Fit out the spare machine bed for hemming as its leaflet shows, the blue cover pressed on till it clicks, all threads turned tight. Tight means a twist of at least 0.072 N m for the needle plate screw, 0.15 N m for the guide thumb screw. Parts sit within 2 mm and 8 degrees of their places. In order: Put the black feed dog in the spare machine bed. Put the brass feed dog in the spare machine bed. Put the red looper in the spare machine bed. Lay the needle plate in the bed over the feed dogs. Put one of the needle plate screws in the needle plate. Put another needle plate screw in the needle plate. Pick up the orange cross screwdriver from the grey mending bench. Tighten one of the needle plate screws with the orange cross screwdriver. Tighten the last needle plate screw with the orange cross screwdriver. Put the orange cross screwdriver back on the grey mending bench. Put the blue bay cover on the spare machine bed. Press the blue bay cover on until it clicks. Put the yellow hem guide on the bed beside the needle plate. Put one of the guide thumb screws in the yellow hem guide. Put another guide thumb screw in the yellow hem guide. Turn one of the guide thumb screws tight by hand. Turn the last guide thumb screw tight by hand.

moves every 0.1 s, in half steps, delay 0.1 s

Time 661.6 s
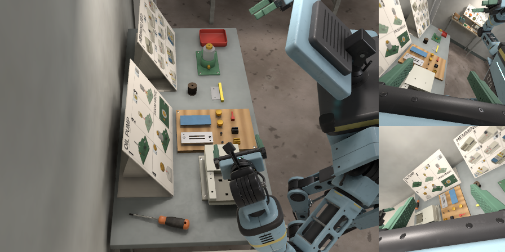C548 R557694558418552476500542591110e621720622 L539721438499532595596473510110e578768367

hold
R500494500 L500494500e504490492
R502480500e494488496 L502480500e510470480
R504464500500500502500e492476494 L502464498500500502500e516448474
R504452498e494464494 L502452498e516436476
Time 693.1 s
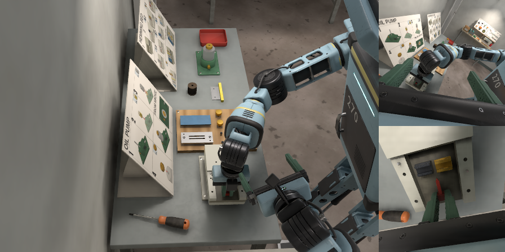C548 R537782431500600501600500506013e572724500 L549693397480532593592473529110e615727328

hold
hold
hold
R500502500500500500510
R500502500500500500509
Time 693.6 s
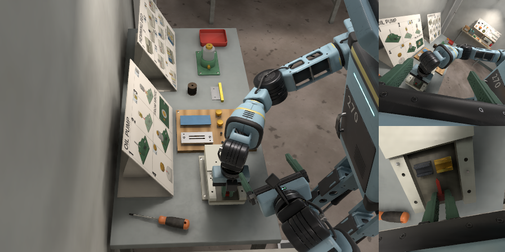C548 R537783431500600501600500506013e572725500 L549693397480532593592474529110e615727328

hold
hold
R500484500
R500454500
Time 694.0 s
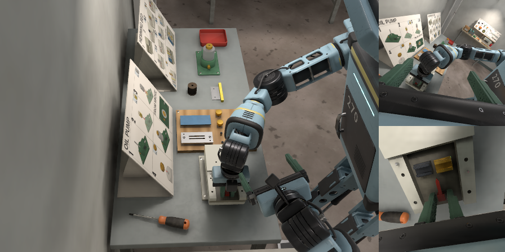C548 R537783431500600501600500506022e572725500 L549693397480532593592473529110e615727328

R498442516506498500500
R494456548516500500500
R488476582526486502540e482474540
R484490608532456506540e480474560
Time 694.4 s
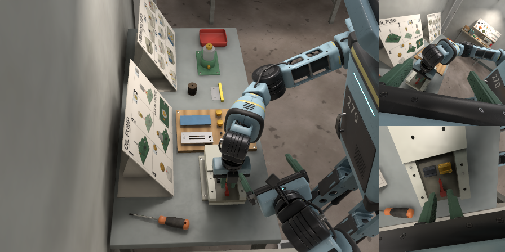C548 R537773436499600507600500506022e570720503 L549693397480532593592474529110e615727328

R480496620536438510540
R478498622536432514530
R476498620534432518500
R474496620532432520500
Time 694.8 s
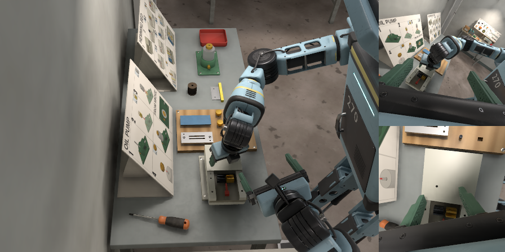C548 R532771461484595528589501546073e566715519 L549693397480532593592474529110e615727328

R472496618528434524500
R472496612522434528500e518462624
R474504604520434534500
R476520592518434538500
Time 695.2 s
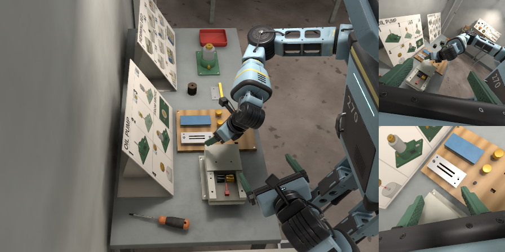C548 R526771487452582531554500584074e568709545 L549693397480532593592473529110e615727328

R482538560510434534500
R490552520504432526500
R496544494502448516500
R500522492500474506500
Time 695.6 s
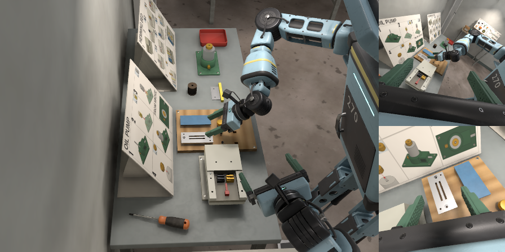C548 R523778500424565504505500600074e578708567 L549693397480532593592474529110e615727328

hold
hold
hold
R478512500500500502500
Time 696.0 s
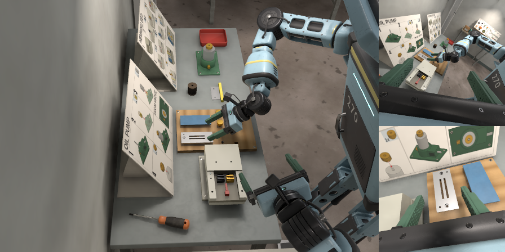C548 R523781499422563495494500600074e580709569 L549693397480532593592474529110e615727328

R460522500
R456528500
R464528500e488508478
R478530500
